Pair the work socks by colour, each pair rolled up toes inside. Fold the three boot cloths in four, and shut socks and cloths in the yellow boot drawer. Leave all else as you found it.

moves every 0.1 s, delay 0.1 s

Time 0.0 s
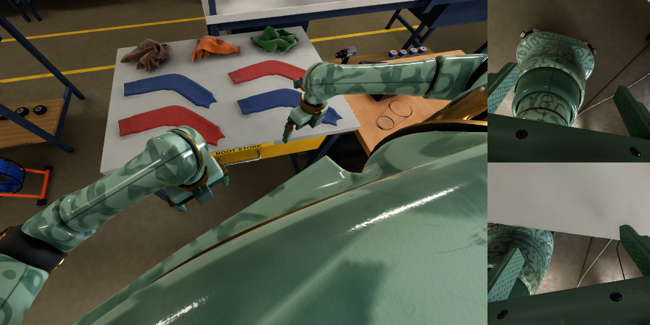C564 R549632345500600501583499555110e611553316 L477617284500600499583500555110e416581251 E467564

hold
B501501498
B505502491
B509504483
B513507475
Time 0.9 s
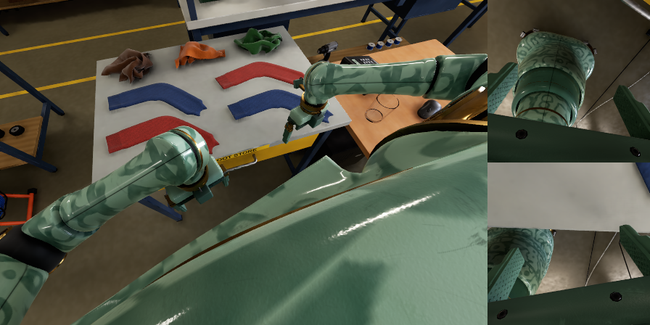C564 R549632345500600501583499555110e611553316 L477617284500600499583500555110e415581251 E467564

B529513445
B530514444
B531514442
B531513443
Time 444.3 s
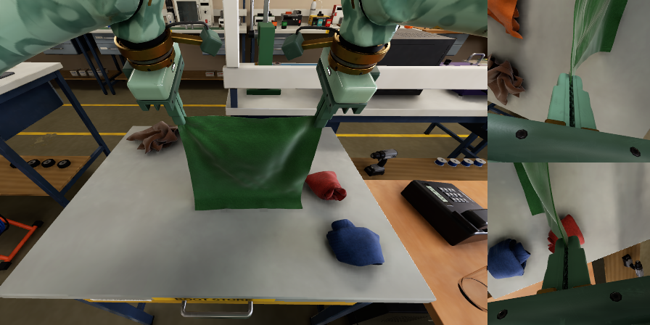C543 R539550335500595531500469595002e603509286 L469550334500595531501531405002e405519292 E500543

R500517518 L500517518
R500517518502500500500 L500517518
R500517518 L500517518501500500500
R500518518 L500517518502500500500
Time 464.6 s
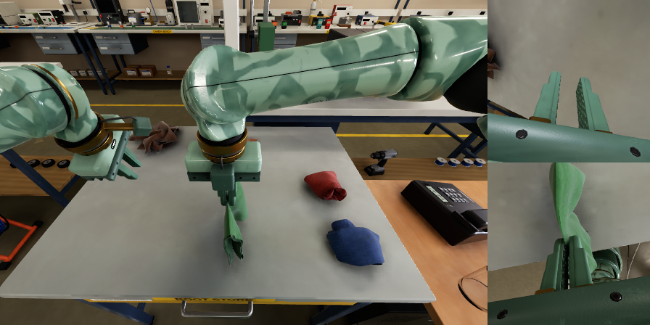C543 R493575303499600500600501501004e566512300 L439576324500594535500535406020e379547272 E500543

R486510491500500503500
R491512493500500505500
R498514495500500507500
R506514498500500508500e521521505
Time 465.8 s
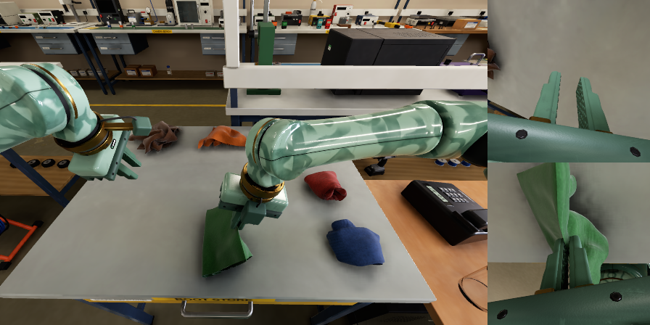C543 R498591300469595500595531500004e586533301 L439576324500594535500535406020e379546271 E500543

R513512499500500507500
R513512499500500507500
R513512499500500507500
R513512499500500507500
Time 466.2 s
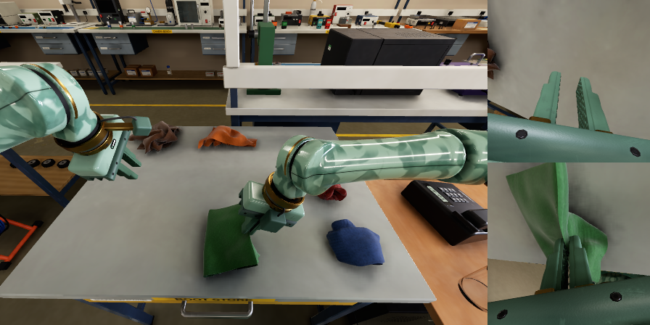C543 R504597300457590500590543500004e600544295 L439576324500594535500535406020e379546272 E500543

R513511500500500507500
R513511499500500507500
R513512499500500507500
R513512499500500507500
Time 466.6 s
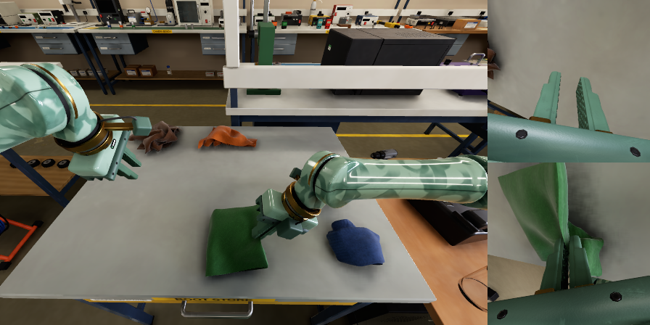C543 R510603300448585500585552500004e610551287 L439576324500594535500535406020e379546272 E500543

R513512500500500507500
R513512500500501507500
R513511499500501507500
R514510499500500507500
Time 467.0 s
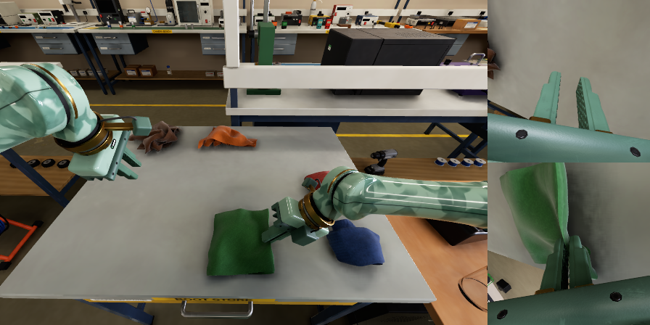C543 R515607300440580500580560500004e616556281 L439576324500594535500535406020e379546272 E500543

R515508500500500507500
R512505500500500505500
R509503499500500503500
hold
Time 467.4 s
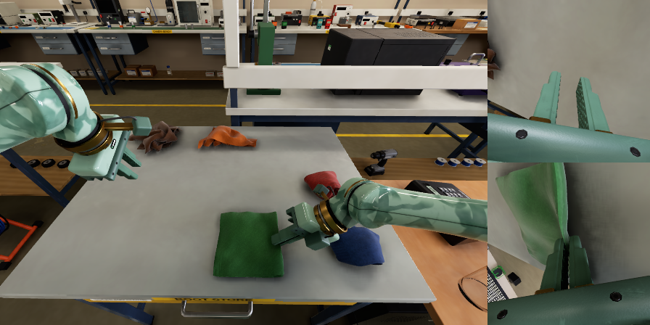C543 R521611300433574500574567500004e623558271 L439576324500594535500535406020e379547272 E500543

hold
R500500500
hold
R500499500500500500516
hold
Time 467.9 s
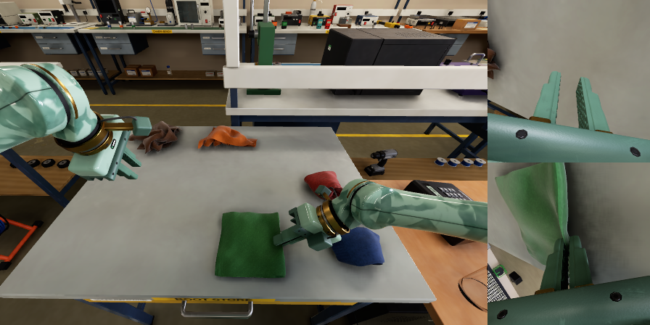C543 R521611300433574500574567500018e623558271 L439576324500594535500535406020e379546272 E500543

hold
R500500499
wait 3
R507496500
R514492500
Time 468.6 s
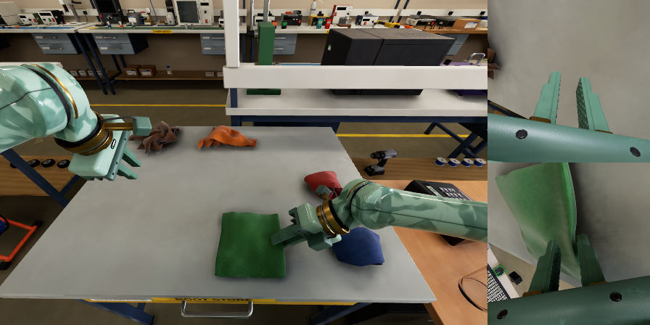C543 R522611300433574500574567500020e624558270 L439576324500594535500535406020e379546272 E500543

R517484500
R517477501
R514472504
R511472506501500499500
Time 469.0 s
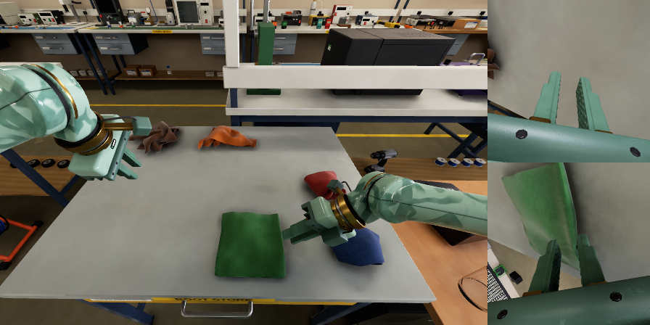C543 R529603301433574500574567500020e629552265 L439576324500594535500535406020e379547272 E500543

R511474510503501496500
R511477513506502492500
R512480515508502489500
R512482518509503487500
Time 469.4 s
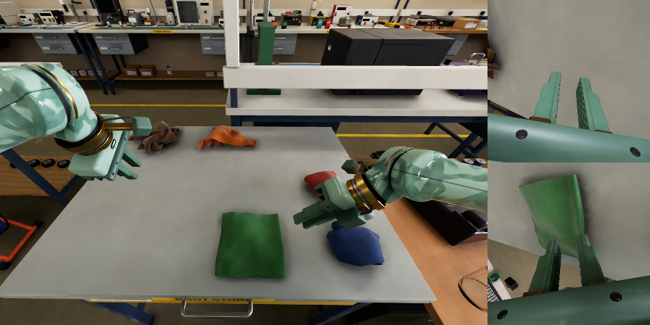C543 R534592305440579506580560502020e630546266 L439576324500594535500535406020e379547272 E500543

R512483521509504487500
R512484524509504487500
R512485527509503487500
R512487529509503487500
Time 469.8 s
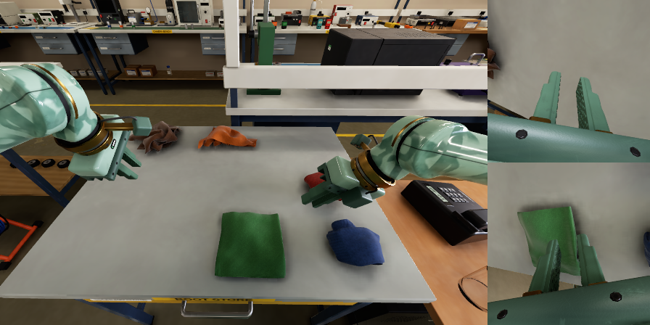C543 R539585315457588520590543505020e627540271 L439576324500594535500535406020e379546272 E500543

R512489530509503487500
R511491530509503487500
R509494525507503490500
R506497517505502494500
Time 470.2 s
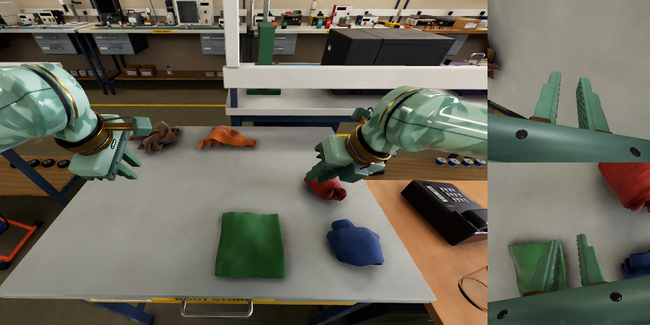C543 R544581327472591532596527505020e623537276 L439576324500594535500535406020e379546272 E500543

R503499508503501497500
hold
hold
hold
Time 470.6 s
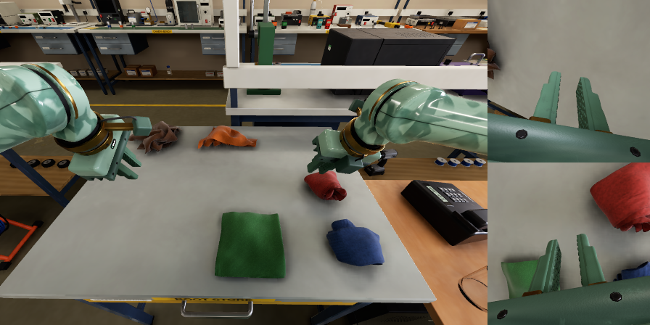C543 R545580332478590537598521505020e621536278 L439576324500594535500535406020e379546272 E500543

B500504500
B502515500
B503529500
B504541499
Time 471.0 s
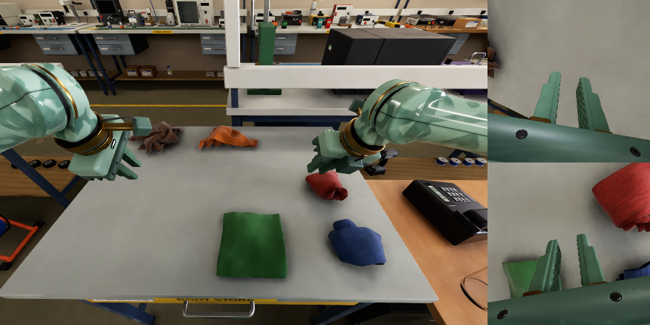C543 R545580332478590537597522505020e620536278 L439576324500594535500535406020e378547272 E500543

B505549499
B506552499
B506549500
B504541500
